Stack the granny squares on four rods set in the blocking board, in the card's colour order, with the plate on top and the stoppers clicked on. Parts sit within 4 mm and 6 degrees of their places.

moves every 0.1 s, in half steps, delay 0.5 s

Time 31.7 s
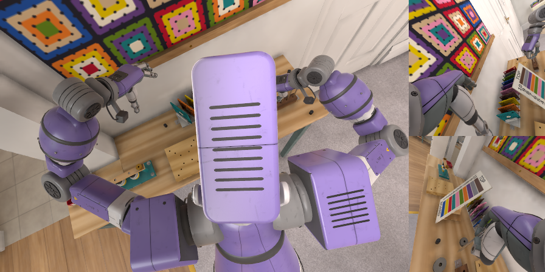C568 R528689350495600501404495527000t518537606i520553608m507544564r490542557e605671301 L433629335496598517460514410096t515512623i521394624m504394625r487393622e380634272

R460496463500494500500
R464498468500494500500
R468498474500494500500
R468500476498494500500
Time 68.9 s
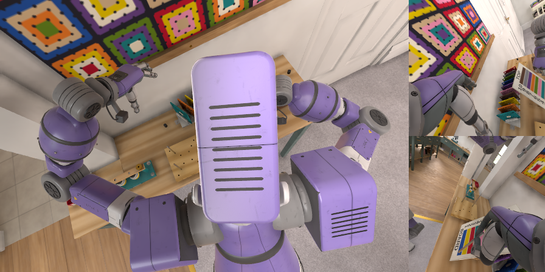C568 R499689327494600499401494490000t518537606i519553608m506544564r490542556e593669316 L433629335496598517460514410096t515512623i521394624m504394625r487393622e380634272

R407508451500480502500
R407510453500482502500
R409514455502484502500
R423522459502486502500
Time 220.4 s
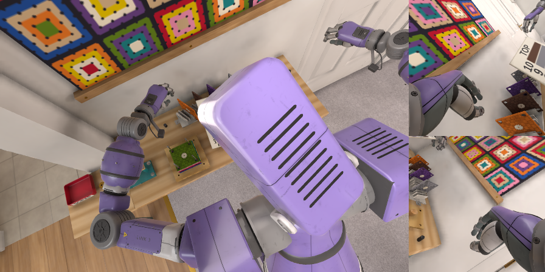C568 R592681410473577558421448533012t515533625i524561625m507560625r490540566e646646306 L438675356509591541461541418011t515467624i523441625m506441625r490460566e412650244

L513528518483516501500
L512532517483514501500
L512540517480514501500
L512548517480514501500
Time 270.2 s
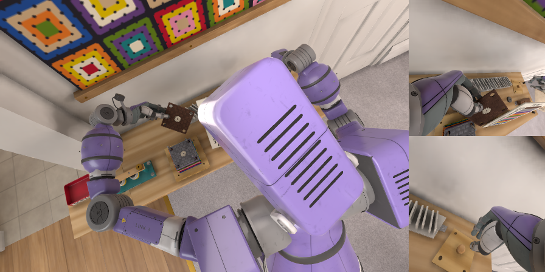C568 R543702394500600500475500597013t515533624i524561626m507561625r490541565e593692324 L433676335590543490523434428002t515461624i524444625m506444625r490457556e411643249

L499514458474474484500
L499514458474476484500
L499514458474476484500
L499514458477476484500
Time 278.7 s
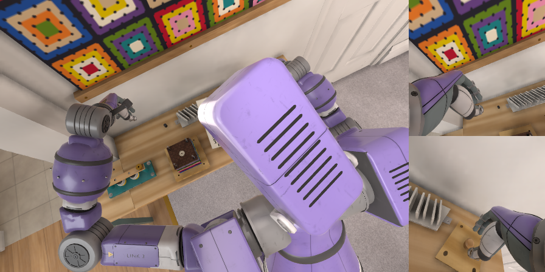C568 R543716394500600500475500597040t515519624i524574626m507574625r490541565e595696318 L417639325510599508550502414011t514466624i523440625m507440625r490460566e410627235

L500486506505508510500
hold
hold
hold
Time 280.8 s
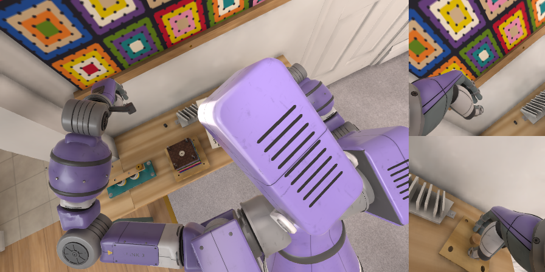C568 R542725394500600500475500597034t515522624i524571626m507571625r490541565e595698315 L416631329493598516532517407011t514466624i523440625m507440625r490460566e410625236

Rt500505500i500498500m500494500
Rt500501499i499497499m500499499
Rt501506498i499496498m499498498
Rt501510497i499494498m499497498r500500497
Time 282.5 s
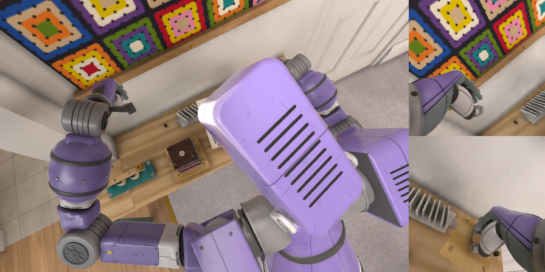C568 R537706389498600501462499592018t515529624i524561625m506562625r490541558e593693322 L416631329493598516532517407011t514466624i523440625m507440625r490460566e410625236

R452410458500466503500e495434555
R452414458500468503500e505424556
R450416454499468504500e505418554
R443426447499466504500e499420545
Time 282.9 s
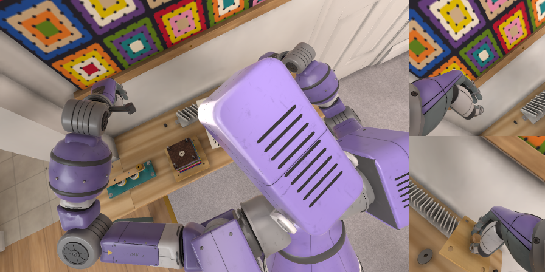C568 R527687381495600501441497580018t515529624i524561625m506562625r490542556e588688330 L416631329493598516532517407011t514466624i523440625m507440625r490460566e410625236

R437440438500466503500e481436535
R428460430503466503500e456462524 L500500500
R423476425504466501500
R422488422504468498500
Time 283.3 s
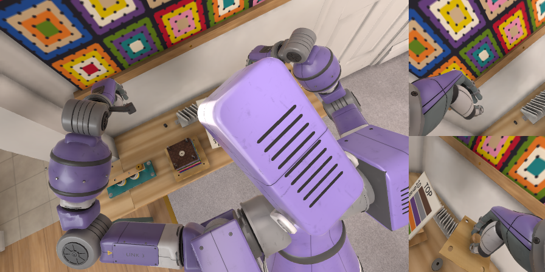C568 R517668371494600500423495564018t515529624i524561625m506562625r490542556e588672342 L416631329493598516532517407011t514466624i523440625m507440625r490460566e410625236

R422492422504468498500
R422500422504468498500
R421504423504468498500
R423514425504468498500
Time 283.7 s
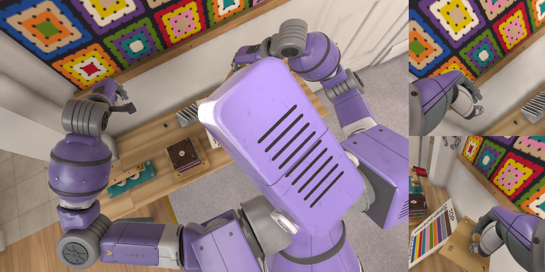C568 R501657356493600500408493540018t515529624i524561625m506562625r490542556e579663347 L416631329493599516532517407011t514466624i523440625m507440625r490460566e410625236

R421524426501468499500t500508498r500501500e449486493
R421536432501468499500e463474498
R425544443500470497500e460486493
R422554446497468497500e447506481
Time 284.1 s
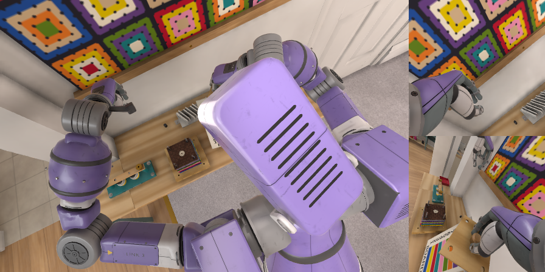C568 R487656341494600502402494520018t515530624i524561625m506562625r490542556e563661347 L416631329493598516532517407011t514466624i523440625m507440625r490460566e410625236

R420558447497468497500
R422558452499470499500
R425560454499472499500
R431564457499474499500e450496475
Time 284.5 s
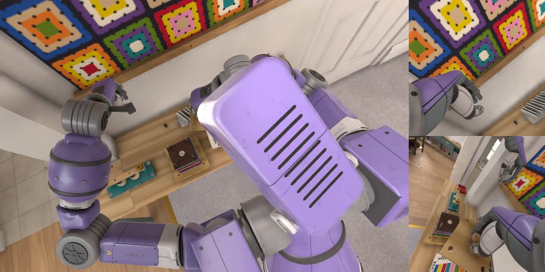C568 R470662326496600503400496496018t514529624i524561625m506563625r490543556e552657345 L416631329493598516532517407011t514466624i523440625m507440625r490460566e410625236

R441568461500476497500e463476487
R463558479500486500500e483476498
R483546492499494501500e497488503
R497526500e504498504
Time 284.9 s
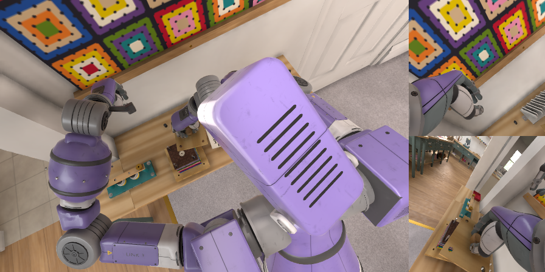C568 R454674315498600501403499474018t514529624i524561625m506563625r490543556e539660339 L416631329493598516532517407011t514466624i523440625m507440625r490460566e410625236

hold
hold
hold
hold
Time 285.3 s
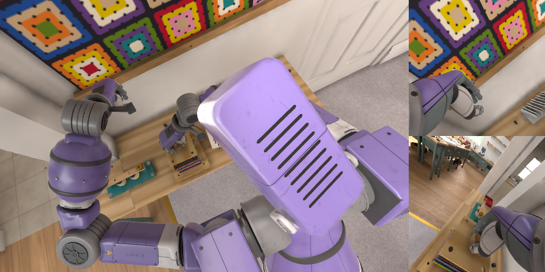C568 R443687308500600501408501460018t514529624i524561625m506563625r490543556e534656337 L416631329493598516532517407011t514466624i523440625m507440625r490460566e410625236

R499508501499500499500
R497516503496500499500e499496501
R497520500496500499500e502492504
R499516501e502492504
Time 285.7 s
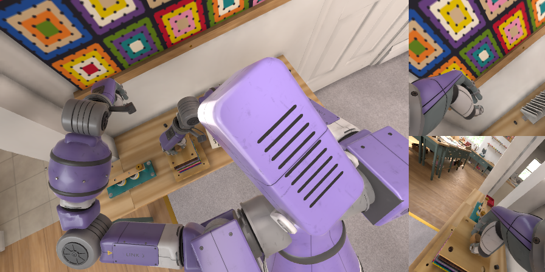C568 R443689308500600500408500460018t514529624i524561625m506563625r490543556e535656337 L416631329493598516532517407011t514466624i523440625m507440625r490460566e410625236

R500516500499500499500e502494504
R500514500e502494504
hold
hold
R500500500
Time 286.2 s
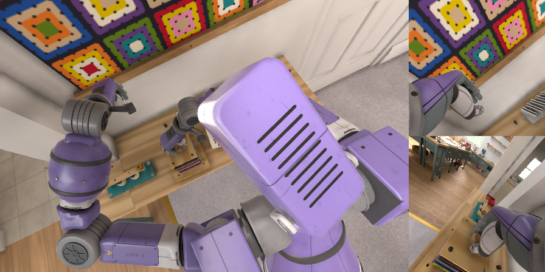C568 R443692308501600498408500460018t514529624i524561625m506563625r490543556e535655338 L416631329493598516532517407011t514466624i523440625m507440625r490460566e410625236

hold
hold
hold
R500510500
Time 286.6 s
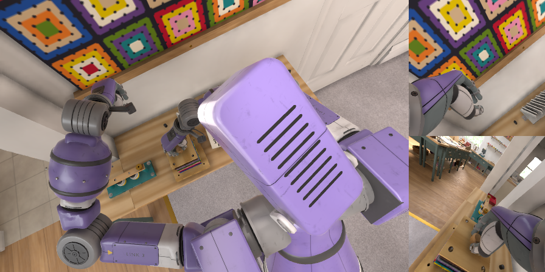C568 R442694309501600497408500460018t514529624i524561625m506563625r490543556e535655338 L416631329493598516532517407011t514466624i523440625m507440625r490460566e410625236

R501522501e504498501
R501528501e504492504
R501526501500498500500e503488506
R500526500e502492504
R499520501e500492503
R500510500e501496501
hold
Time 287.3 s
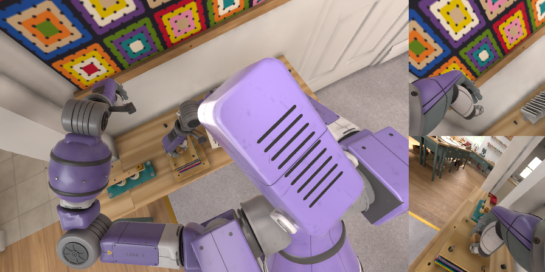C568 R443699309501600497408500460018t514530624i524561625m506563625r490543556e535654338 L416631329493598516532517407011t514466624i523440625m507440625r490460566e410625236

hold
hold
R500502500t500504499i499497499m500498499
Rt501500500i500499500m500499500
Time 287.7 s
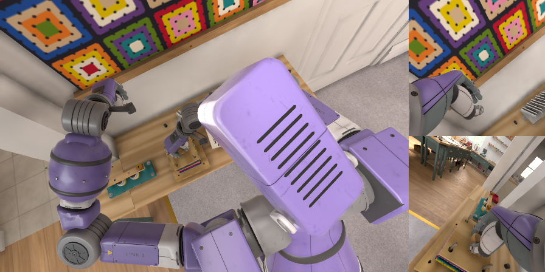C568 R443702309501600497409500459018t514529624i524561625m506562625r490543556e535653339 L416631329493598516532517407011t514466624i523440625m507440625r490460566e410625236

Rt500499500i500501500m500501500
Rt500498500i500502500m500502500
Rt500498500i500503500m500503500
Rt500497500i500504500m500503500
Rt500490500i500512500m500510500r500498504
Rt501488500i500514500m500512500r500497506
Rt501488500i499513499m500512500r500497507
Ri499508499r500499506
Rt500499500i500502500m501505501r500500504
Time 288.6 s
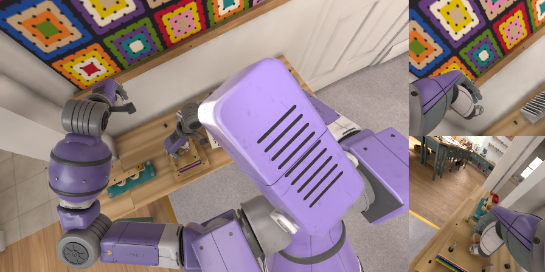C568 R443702309501600497409500459022t514527624i524564625m506565625r490543556e535653339 L416631329493598516532517407011t514466624i523440625m507440625r490460566e410625236

Rt500504500i500497501m501499501r500500503
Rm500497501
Rt500504500i500496500
R500502500500500500500t500504500i500499500m500498500
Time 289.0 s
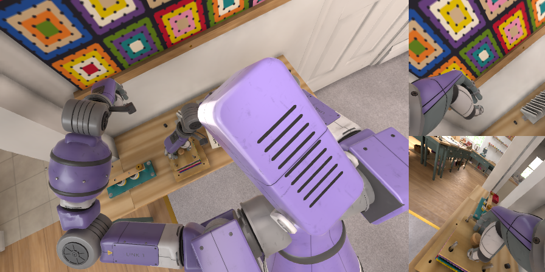C568 R443702309501600497409500459048t515515624i523579625m506577624r490540563e535653339 L416631329493598516532517407011t514466624i523440625m507440625r490460566e410625236

R500492500t500508499i500497499m500497499r500500497
R501474501t500508499i500497500m500496499
R504450504500502500500t500507499i500496499m500496499r500500497
R512434508500504500500t500505500i500497500m500496500r500500497
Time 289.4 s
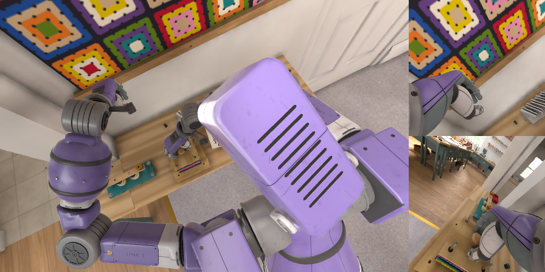C568 R443702309501600497409500459043t515518624i523576625m506576625r490540566e535653339 L416631329493598516532517407011t514466624i523440625m507440625r490460566e410625236

R529428522500508500500t500499501i500497500m500498501r500500503
R552432541500514500500t500497501m500497501e556458536
R570440551500520503500t500499500i500501500m500500501e579462541
R578444557500522503500t500505499i500499500m500498499r500501499
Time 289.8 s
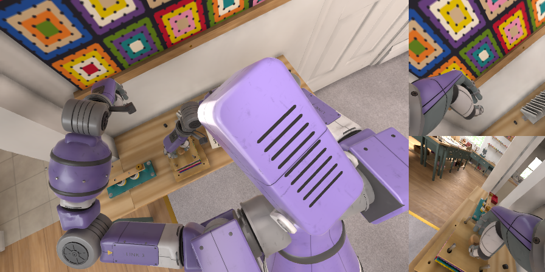C568 R443697309501600497408500460031t515527623i523572625m506572624r490540563e536650340 L416631329493598516532517407011t514466624i523440625m507440625r490460566e410625236

R580448558500522503500t500499500i500501500m500499500r500501500
R580450561499522501500t500502500i500499500m500498499
R580450561500522500500t500505499i500497500m500496499r500500497
R581450562500524500500r500500497e591470511
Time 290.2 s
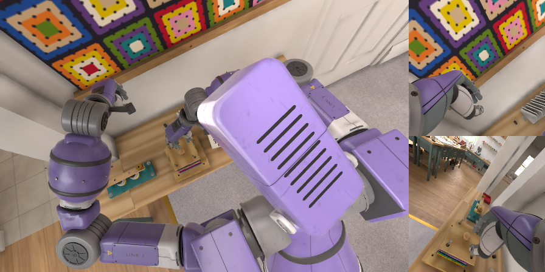C568 R453682317499600498405499469028t515526624i523570625m506569625r490540566e547642347 L416631329493598516532517407011t514466624i523440625m507440625r490460566e410625236

R578452563500524503500t500496501i500499501m500502501r500499501e591472506
R577454564500522503500e583478499
R577462570500522500500m500503501e585486494
R576472574500524500500e579486489
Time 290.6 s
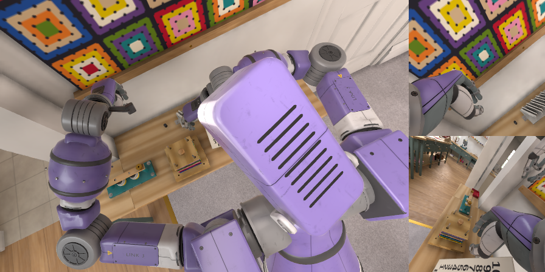C568 R470671329497600498401497485024t515530623i523569625m506567624r490541565e566637352 L416631329493598516532517407011t514466624i523440625m507440625r490460566e410625236

R576488580499526499500
R573504580499524499500
R575524578499524499500
R575538573501524499500
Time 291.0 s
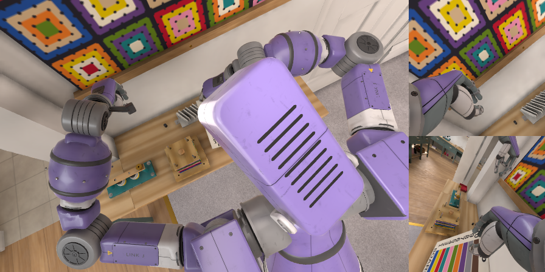C568 R486662343495600499400495502027t515526624i523568626m506568625r490540566e585633352 L416631329493598516532517407011t514466624i523440625m507440625r490460566e410625236

R574548567501524499500
R573556563500524497500
R574558561500522497500
R573558560500522497500e546508474
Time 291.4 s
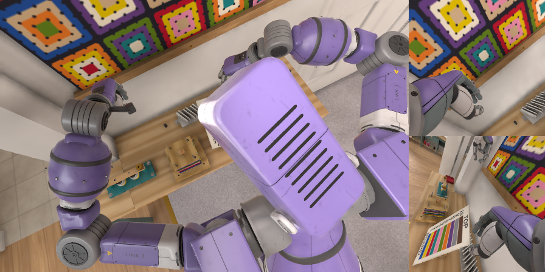C568 R503662360495600499402495521028t515526624i523568626m506568625r490540566e601634349 L416631329493598516532517407011t514466624i523440625m507440625r490460566e410625236

R574560561500524497500
R573558560500524497500
R574558558501522499500
R574558558501522499500
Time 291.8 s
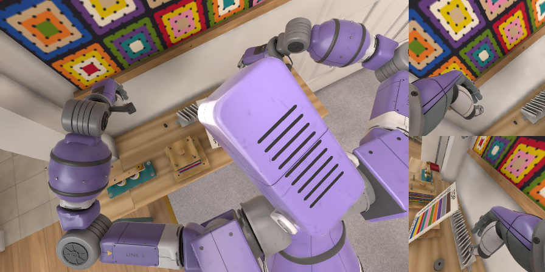C568 R518673374496600500407496537028t515526624i523568626m506568625r490540566e613638343 L416631329493598516532517407011t514466624i523440625m507440625r490460566e410625236

R576560560500524497500
R573560560499524499500
R571560558500522497500
R573560560500522497500
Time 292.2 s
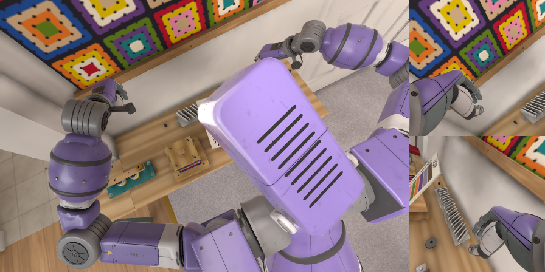C568 R534686386497600500415498552028t515526624i523568626m506568625r490540566e621641338 L416631329493598516532517407011t514466624i523440625m507440625r490460566e410625236

R570564557501522499500e500512497
R561568549501520499500e496512502
R544564535501514499500
R522556518501508499500
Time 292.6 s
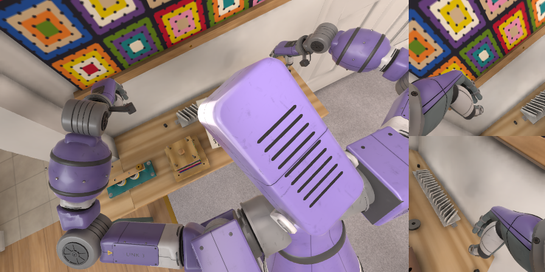C568 R550699399499600500425499566028t515526624i523568626m506568625r490540566e625644335 L416631329493598516532517407011t514466624i523440625m507440625r490460566e410625236

R509538505
R501518501
R500504500500500500500
hold
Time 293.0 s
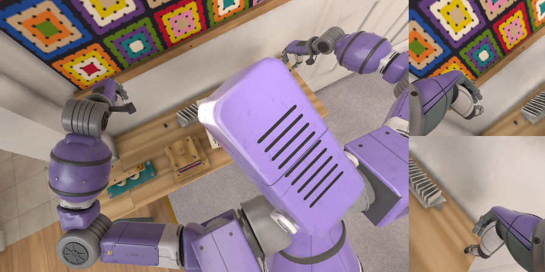C568 R563713409500600500435500576028t515526624i523568626m506568625r490540566e624647335 L416631329493598516532517407011t514466624i523440625m507440625r490460566e410625236

hold
hold
R500510500
R499522499
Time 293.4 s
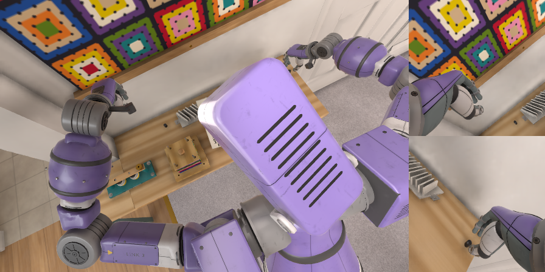C568 R564718410500600500436500577028t515526624i523568626m506568625r490540566e623649335 L416631329493598516532517407011t514466624i523440625m507440625r490460566e410625236

R499530499
R500532500
R500530500
R499524499
R500514500
hold
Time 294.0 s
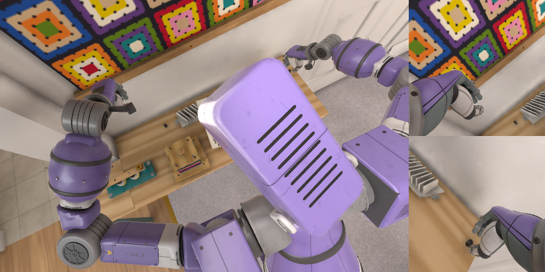C568 R564721410500600500436500577028t515526624i523568626m506568625r490540566e622651335 L416631329493598516532517407011t514466624i523440625m507440625r490460566e410625236

R500500500
hold
Rt500504500i500496499m500498500
Rt500506500i500493499m500495500
